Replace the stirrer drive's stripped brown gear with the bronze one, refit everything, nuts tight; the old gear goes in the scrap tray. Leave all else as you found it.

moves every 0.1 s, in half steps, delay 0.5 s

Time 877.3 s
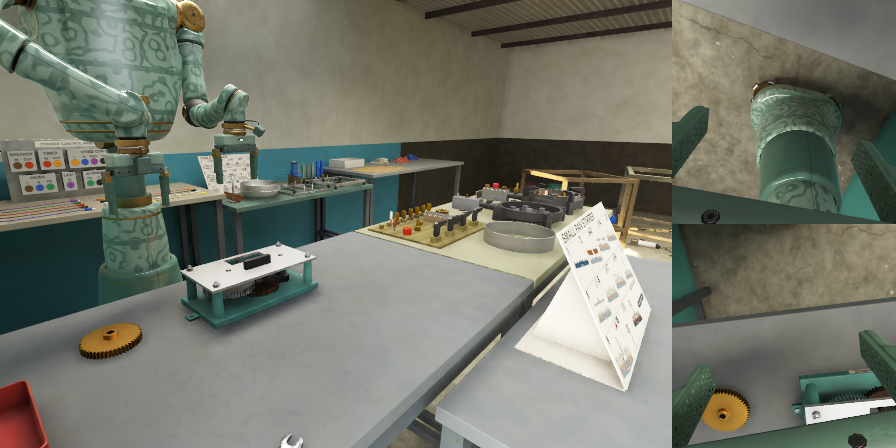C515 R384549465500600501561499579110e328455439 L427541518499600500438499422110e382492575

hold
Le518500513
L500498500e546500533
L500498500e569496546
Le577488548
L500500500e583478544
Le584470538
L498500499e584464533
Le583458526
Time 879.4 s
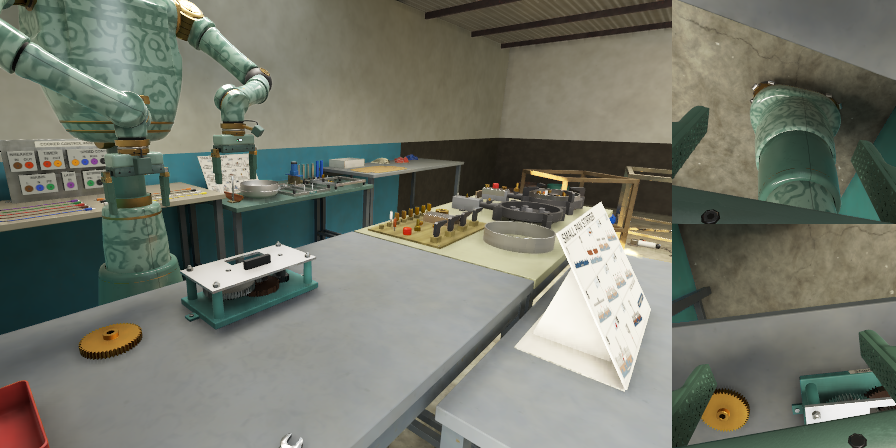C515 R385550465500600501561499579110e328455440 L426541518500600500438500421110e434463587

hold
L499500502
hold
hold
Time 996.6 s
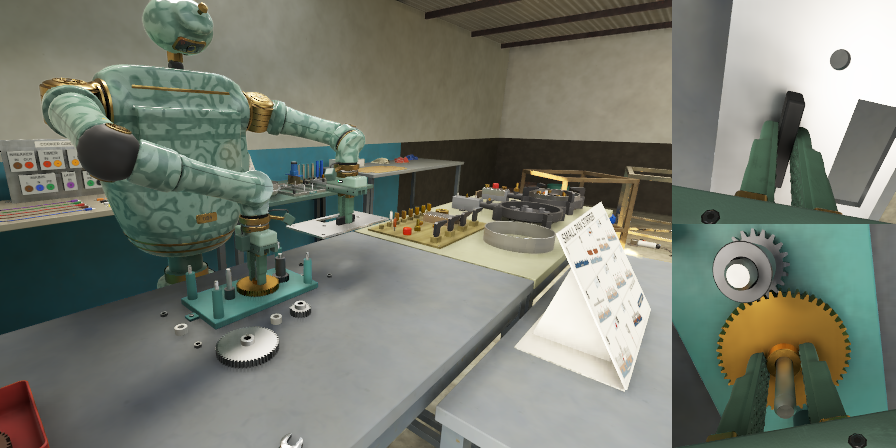C515 R453591456500600500569500428025e405512406 L506566501500600500428500569011e508511573

hold
hold
R497498501500500500517
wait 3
R498498499
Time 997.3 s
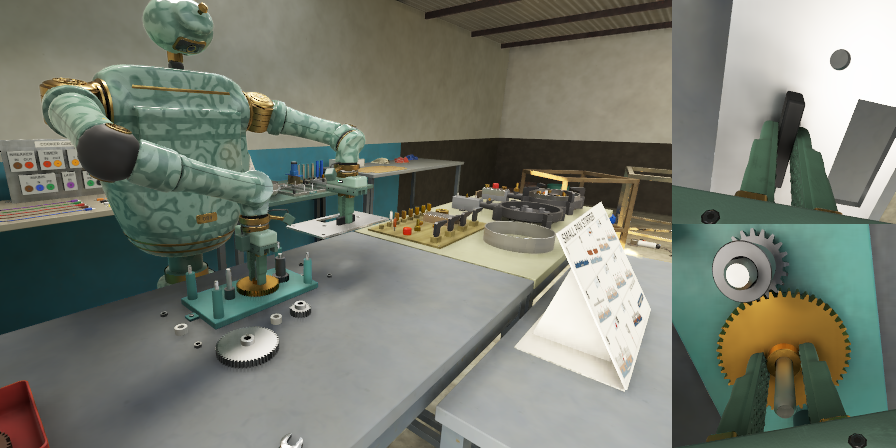C515 R453591456500600500569500428025e405512406 L506566501500600500428500569011e508511574

R497490501
R497478501
R497460501
R497446501
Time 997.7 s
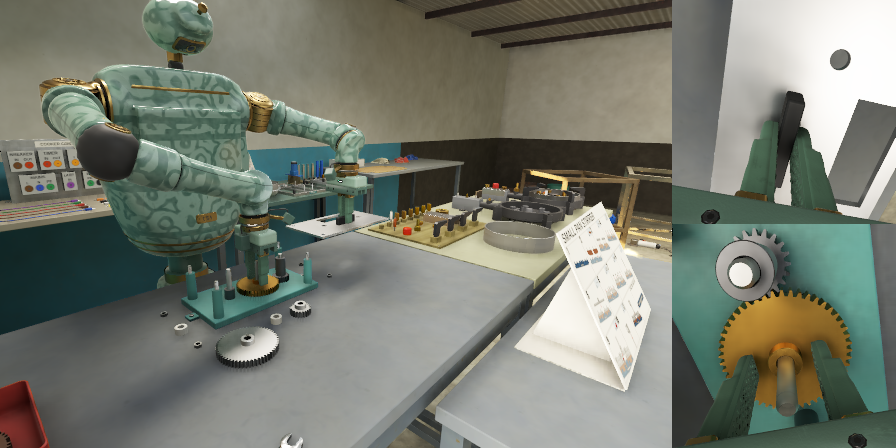C515 R453590456500600500569500428042e405511406 L506566501500600500428500569011e508511574

R497440501
R500444500
R511454492
R526462479
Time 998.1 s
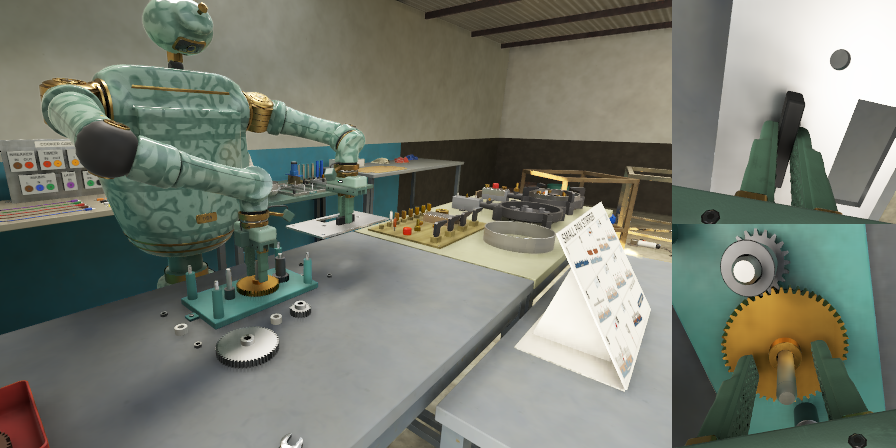C515 R452585456501600500569500428042e405509405 L506566501500600500428500569011e508511573

R548478459
R570494442
R584510431
R585526432
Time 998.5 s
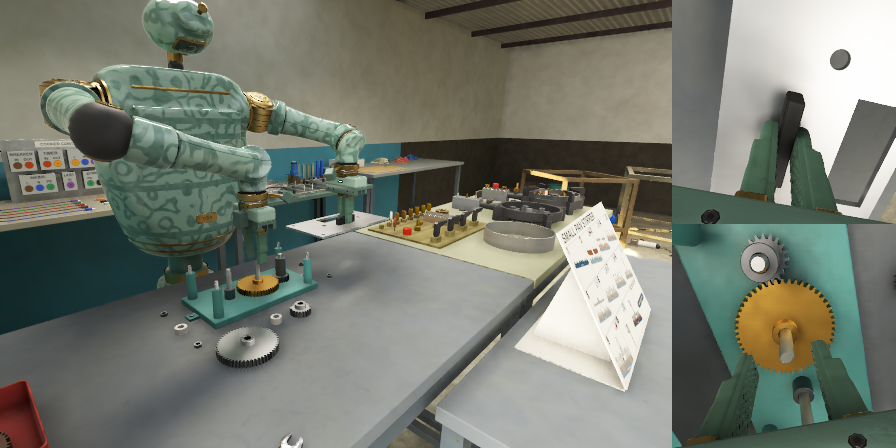C515 R453575455501600500569500428042e405501403 L506566501500600500428500569011e508511573

R576542439
R559550451
R538546467
R516536485
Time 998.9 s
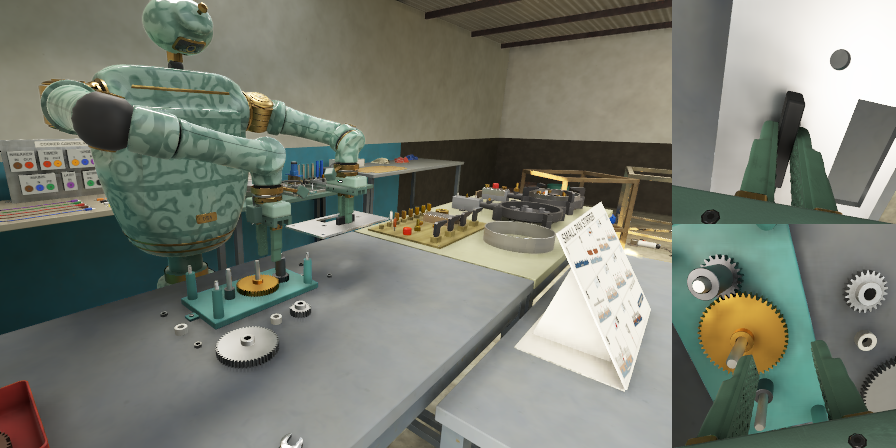C515 R469574442500600500569500428042e408499405 L506566501500600500428500569011e508511573

R504520495
R500506500498500499500
hold
hold
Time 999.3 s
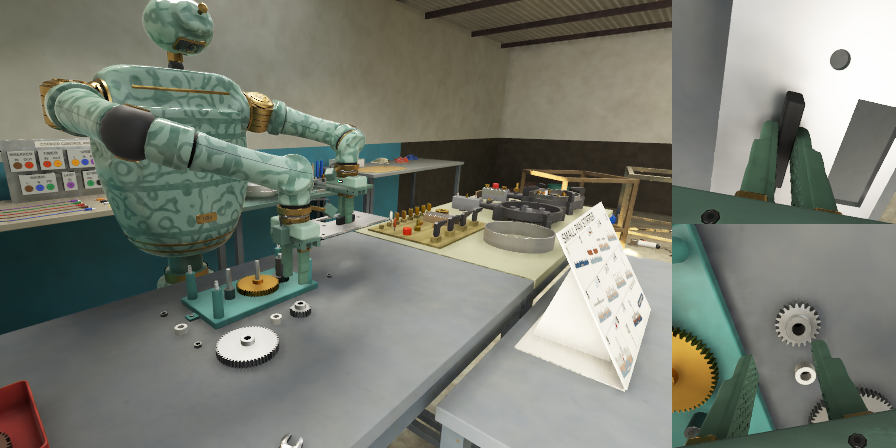C515 R479582434500600501569501428042e413505412 L506566501500600500428500569011e508511573

hold
R498498499
hold
R500498500
